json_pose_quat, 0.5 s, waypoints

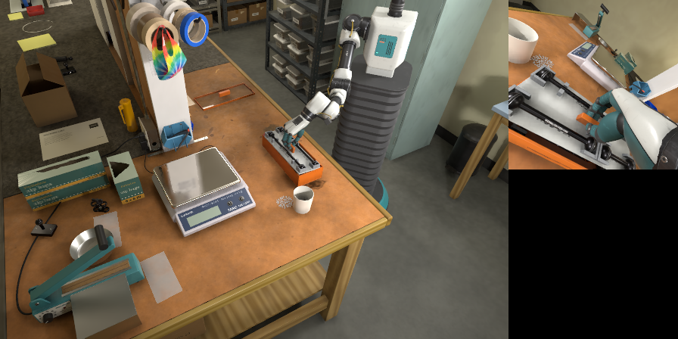R 672 -265 99, 7 -11 -99, 77 -62 12, 7, tips 14 37 124, 23 58 125, 6 59 125, -10 43 56, -22 42 51. Base. Camera 1864 63 1120, -67 -28 -69, -39 92 0
{"arm": {"position": [0.672, -0.265, 0.099], "rotation": [0.064, 0.900, 0.431, 0.007], "gripper": 0.007, "thumb": [0.014, 0.037, 0.124], "index": [0.023, 0.058, 0.125], "middle": [0.006, 0.059, 0.125], "ring": [-0.010, 0.043, 0.056], "little": [-0.022, 0.042, 0.051]}, "base": [0.000, 0.000, 0.000]}

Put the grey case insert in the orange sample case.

{"arm": {"position": [0.663, -0.259, 0.097], "rotation": [0.061, 0.901, 0.430, 0.014], "gripper": 0.000, "thumb": [0.016, 0.055, 0.117], "index": [0.022, 0.049, 0.121], "middle": [0.005, 0.050, 0.121], "ring": [-0.011, 0.044, 0.055]}}
